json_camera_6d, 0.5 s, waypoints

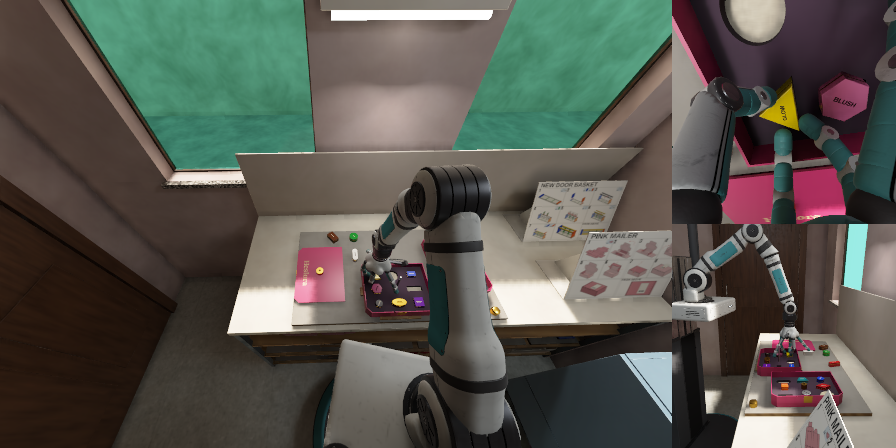R 165 216 953, 0 65 76, -89 34 -30, 31, tips 0 -24 147, 104 -34 137, 13 18 147, -15 19 147, -108 -35 133. Base. Camera 921, 0 -65 -76
{"arm": {"position": [0.165, 0.216, 0.953], "rotation": [0.455, 0.675, -0.581, -0.890, 0.343, -0.299], "gripper": 0.031, "thumb": [0.000, -0.024, 0.147], "index": [0.104, -0.034, 0.137], "middle": [0.013, 0.018, 0.147], "ring": [-0.015, 0.019, 0.147], "little": [-0.108, -0.035, 0.133]}, "base": [0.000, 0.000, 0.000]}

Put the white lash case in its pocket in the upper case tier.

{"arm": {"position": [0.165, 0.195, 0.928], "rotation": [0.455, 0.675, -0.581, -0.890, 0.344, -0.299], "gripper": 0.034, "thumb": [0.000, -0.025, 0.147], "index": [0.111, -0.036, 0.130], "middle": [0.015, 0.020, 0.147], "ring": [-0.015, 0.020, 0.147], "little": [-0.112, -0.036, 0.130]}, "base": [0.000, 0.000, 0.000]}
